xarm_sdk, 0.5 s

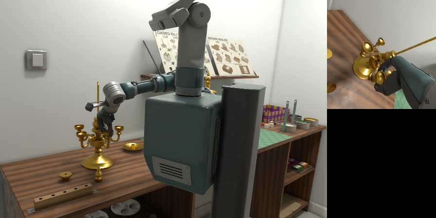R 521 -214 187, -4 -24 -97, 94 -35 5, 36, tips 15 19 124, 24 69 125, 6 73 124, -10 43 56, -22 42 51. Base. Camera -235 632 534, 48 -85 -21, -86 -50 5
arm.set_servo_cartesian([521.0, -214.5, 186.6, 177.1, 13.9, 69.0])
arm.set_gripper_position(322)
arm.move_thumb(15.1, 19.4, 124.4)
arm.move_index(24.3, 68.9, 125.4)
arm.move_middle(6.2, 72.6, 124.5)
arm.move_ring(-10.0, 43.0, 55.9)
arm.move_little(-21.9, 41.8, 51.0)
base.move(0.0, 0.0, 0.0)

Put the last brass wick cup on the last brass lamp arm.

arm.set_servo_cartesian([520.7, -213.8, 185.5, 177.1, 13.9, 69.0])
arm.set_gripper_position(192)
arm.move_thumb(16.8, 41.4, 119.0)
arm.move_index(22.4, 56.0, 121.8)
arm.move_middle(6.0, 66.1, 122.6)
arm.move_ring(-10.1, 43.2, 55.6)
arm.move_little(-21.5, 41.8, 51.0)
